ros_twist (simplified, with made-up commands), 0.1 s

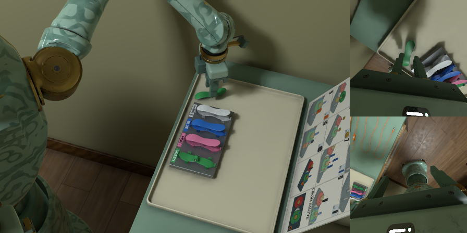R 449 17 277, 0 0 -100, 0 -100 0, 110. L 113 633 40, 2 -1 -100, 96 -27 2, 26. Base. Camera 881 111 1096, -54 29 -79, 48 88 0

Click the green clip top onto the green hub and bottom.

right_twist: {linear: {x: 0.000, y: 0.000, z: 0.000}, angular: {x: 0.00, y: 0.00, z: 0.00}}
right_gripper: {position: 0.110}
left_twist: {linear: {x: -0.005, y: -0.003, z: -0.035}, angular: {x: 0.00, y: 0.00, z: 0.00}}
left_gripper: {position: 0.026}
cmd_vel: {linear: {x: 0.000, y: 0.000}, angular: {z: 0.00}}
